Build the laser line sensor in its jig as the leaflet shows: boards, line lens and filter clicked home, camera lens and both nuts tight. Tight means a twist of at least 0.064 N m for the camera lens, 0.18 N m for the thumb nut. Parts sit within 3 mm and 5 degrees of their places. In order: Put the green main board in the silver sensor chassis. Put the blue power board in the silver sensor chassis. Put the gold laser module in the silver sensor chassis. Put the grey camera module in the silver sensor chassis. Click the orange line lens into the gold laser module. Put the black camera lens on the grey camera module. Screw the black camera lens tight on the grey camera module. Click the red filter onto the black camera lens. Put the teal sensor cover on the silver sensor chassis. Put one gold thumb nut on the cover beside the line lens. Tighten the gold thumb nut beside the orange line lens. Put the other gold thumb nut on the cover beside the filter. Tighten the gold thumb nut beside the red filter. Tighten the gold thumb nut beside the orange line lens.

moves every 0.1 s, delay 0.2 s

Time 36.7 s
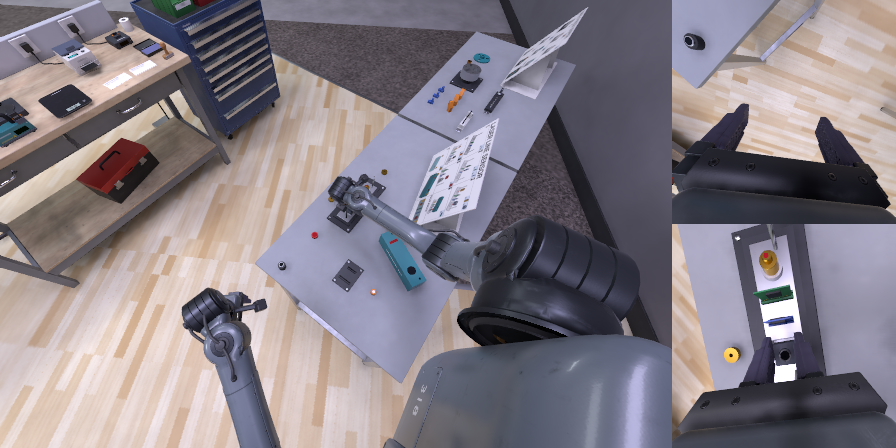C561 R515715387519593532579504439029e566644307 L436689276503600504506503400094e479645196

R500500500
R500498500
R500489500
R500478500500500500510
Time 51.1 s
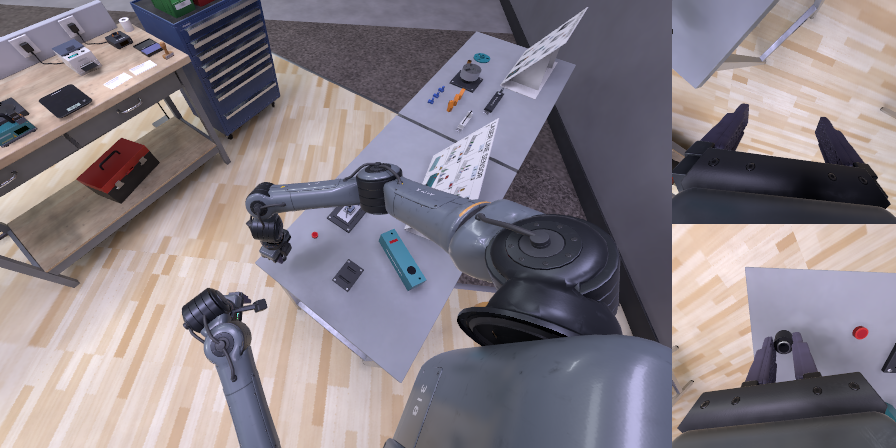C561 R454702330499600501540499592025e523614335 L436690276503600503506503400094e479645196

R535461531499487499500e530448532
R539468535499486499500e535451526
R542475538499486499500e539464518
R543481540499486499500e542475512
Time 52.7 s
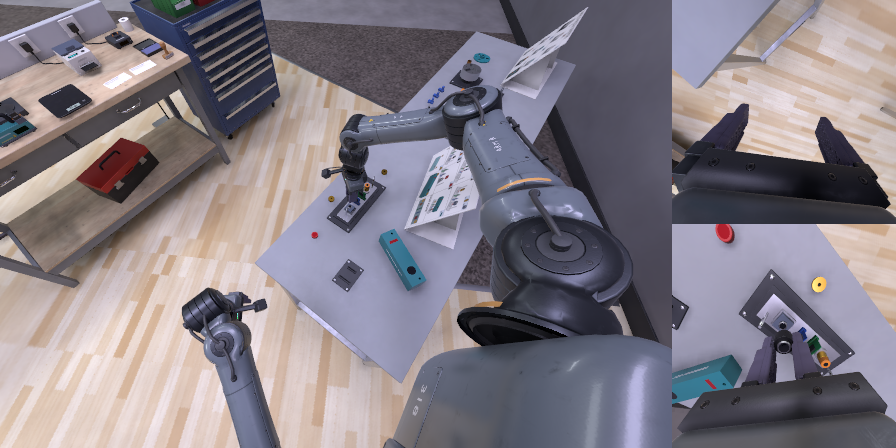C561 R513699385500600500473501596025e565585356 L436689276503600503506503400094e479645196

R499506500
R499502500
hold
hold
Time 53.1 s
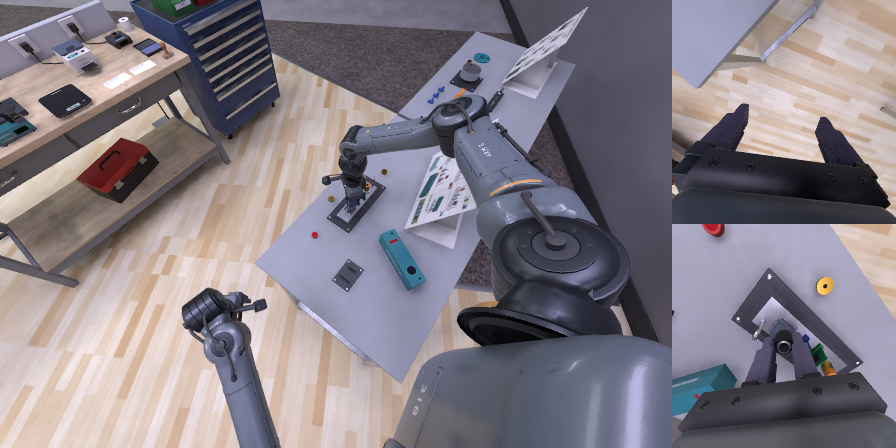C561 R512705385500600500473500596025e562589355 L436689276503600503506503400094e479645196

hold
R500501499
R501503499500501500500
R501505499
R500505500
R499505500
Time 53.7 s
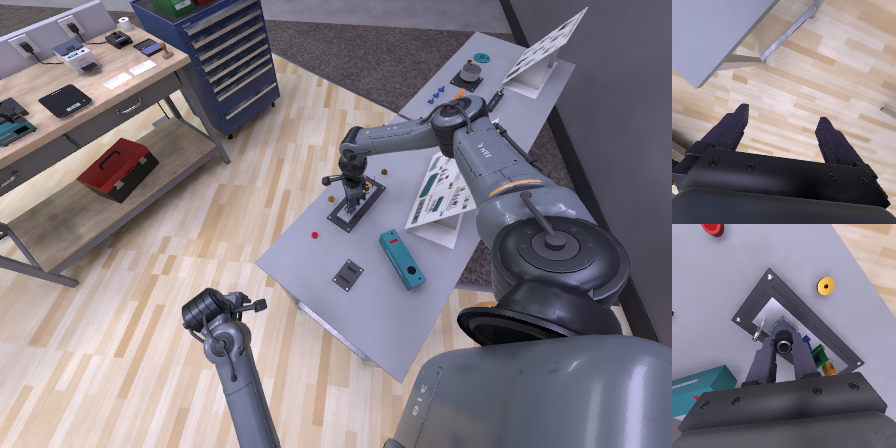C561 R513706385500600500474500597025e561590355 L436689276503600503506503400094e479645196

R500506500
R500500500
hold
hold
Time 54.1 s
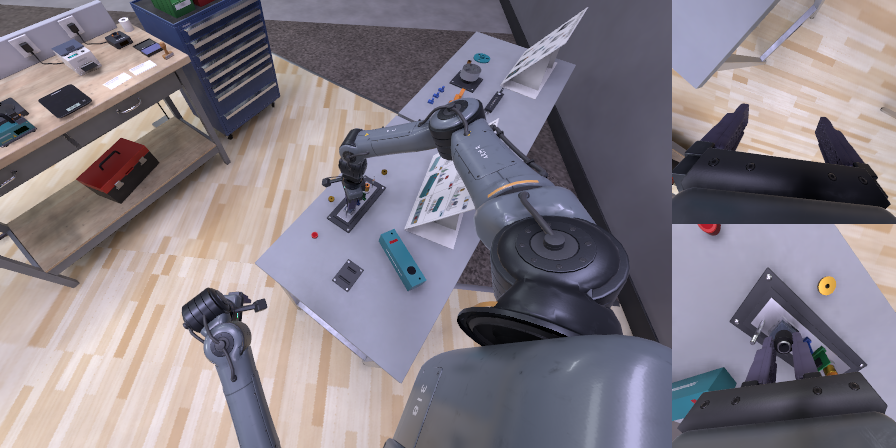C561 R513708385500600500474500597026e560591354 L436689276503600504506503400094e479645196

hold
hold
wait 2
R500498500
R500497499
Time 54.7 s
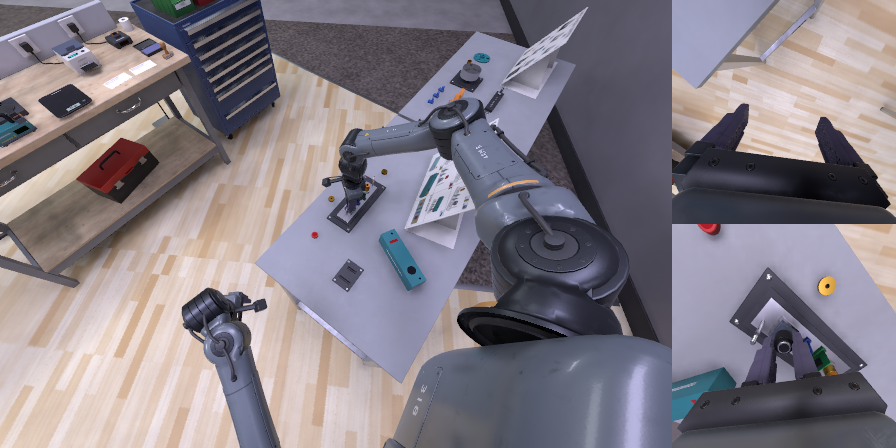C561 R512708385500600500474500597025e561591354 L436689276503600503506503400094e479645196

R500499500
R500503500
R500505500
R500506500
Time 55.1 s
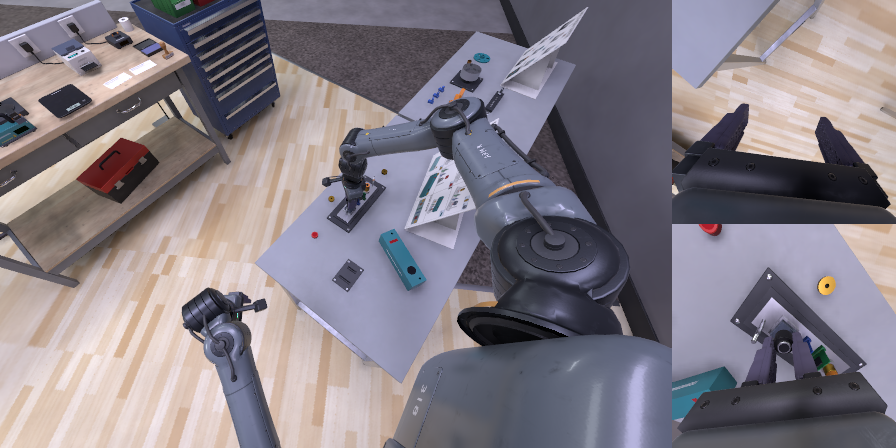C561 R512707385500600500474500597025e561590354 L436689276503600503506503400094e479645196

R500506500
R500505500
R500500500
hold
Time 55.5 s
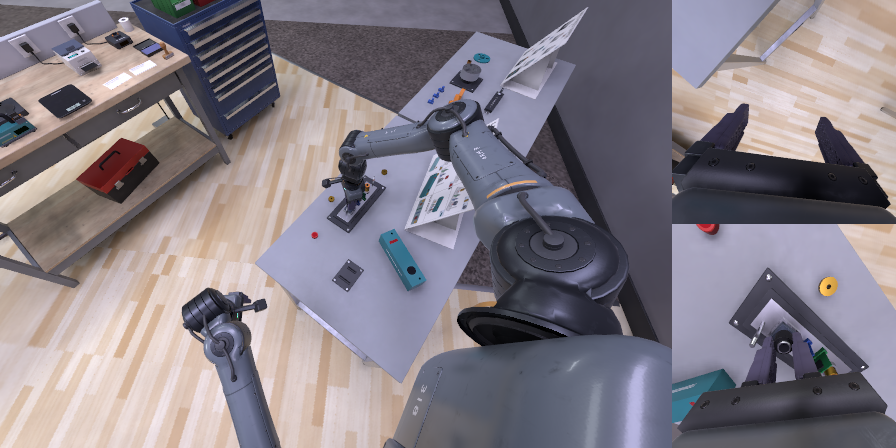C561 R512709385500600500474500597025e560591354 L436689276503600503506503400094e479645196

hold
hold
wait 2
R500501500499507500500
R500501500499517500500
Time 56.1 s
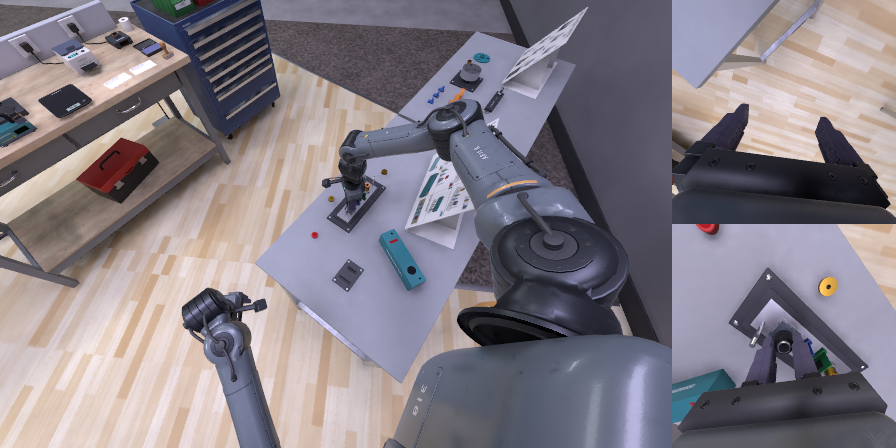C561 R512709385500600500474500597025e560591354 L436689276503600503506503400094e479645196

R500501499500533500500
R500501499500547500500
R500501499500553500500
R500501499500554500500
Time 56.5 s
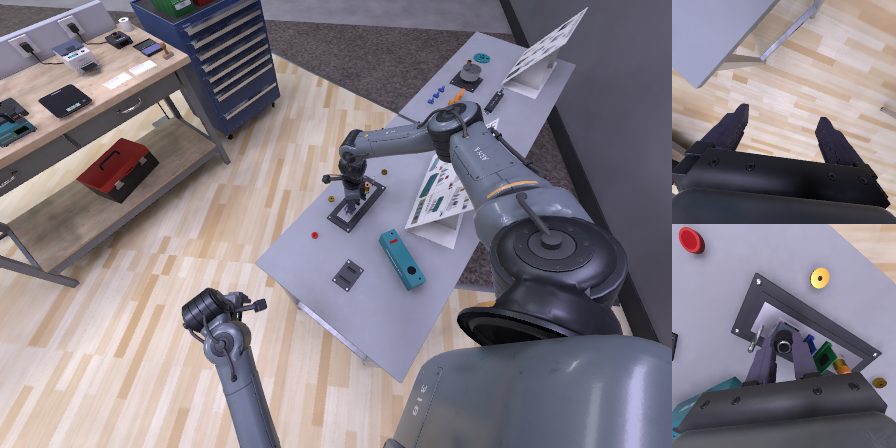C561 R512709385500600500502500600025e561592354 L436689276503600503506503400094e479645196

R500501499500554500500
R500501500500554500500
R499501500500553500500
R499501500500553500500
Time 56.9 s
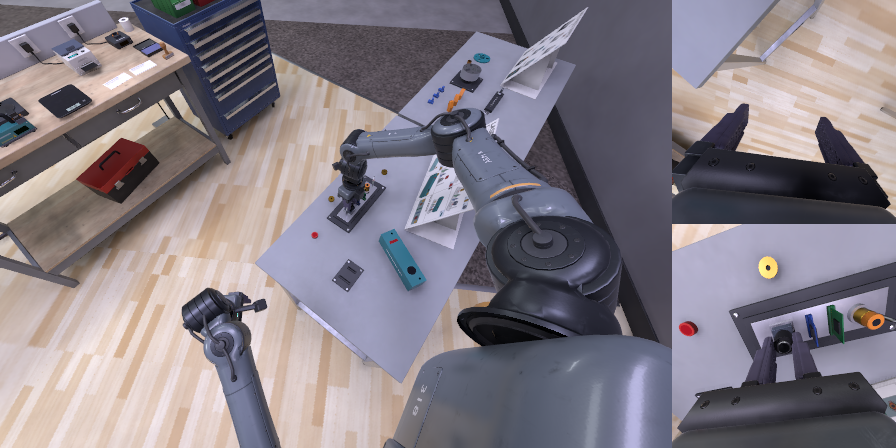C561 R512709385500600500574500567025e563595353 L436689276503600503506503400094e479645196

R499501500500554500500
R499501500500554501500
R499501500500553501500
R499501500500553500500
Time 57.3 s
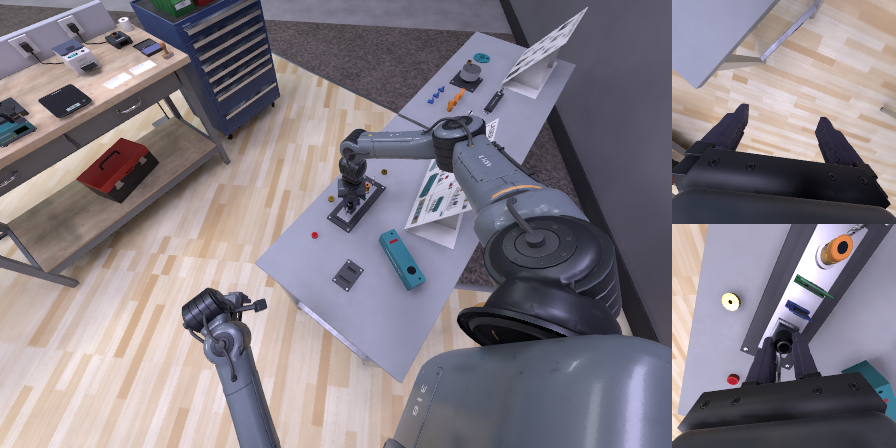C561 R512709385500600500600500491025e563598352 L436689276503600503506503400094e479645196

R499501500500554500500e500504498
R499501501501554500500
R499501501501553500500
R500501501500553500500
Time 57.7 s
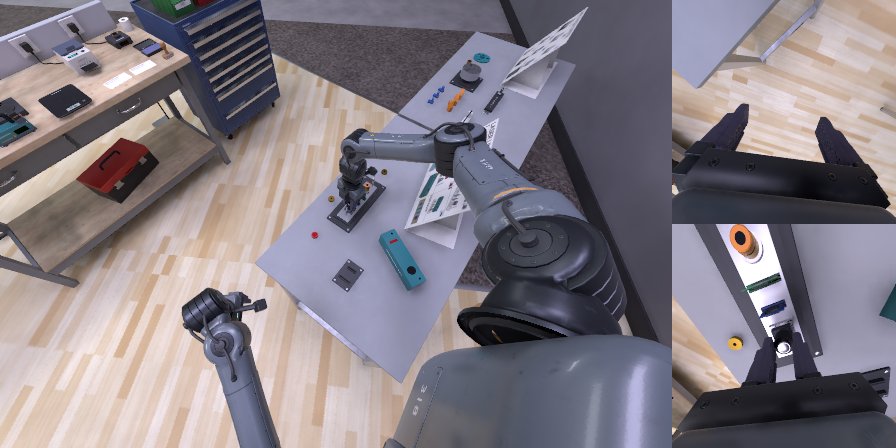C561 R512709385500600500561500421025e564601351 L436689276503600503506503400094e479645196

R500501501500553501500
R500501501501554500500
R500501501501554500500
R500501501500553500500
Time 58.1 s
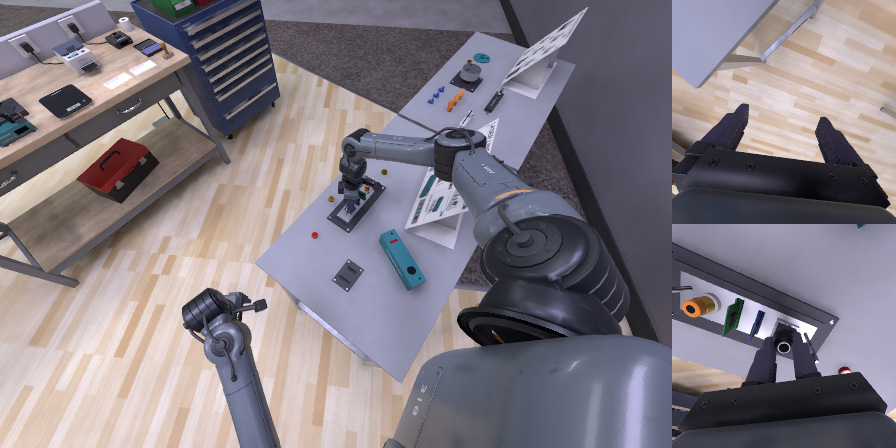C561 R512709385500600500484500401025e565604349 L436690276503600503506503400094e479645196

R500501501500553500500
R500501500501554500500
R500501500501554500500
R500501500500553500510e499506497
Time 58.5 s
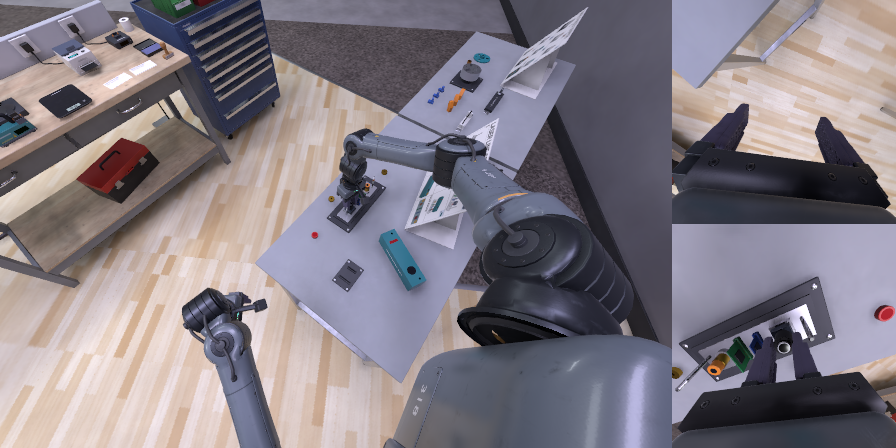C561 R512709385500600499416500445025e565608347 L436690276503600503506503400094e479645196

R500501500500553500508
R500501500500550500500
R501501500500531500500
R500500501
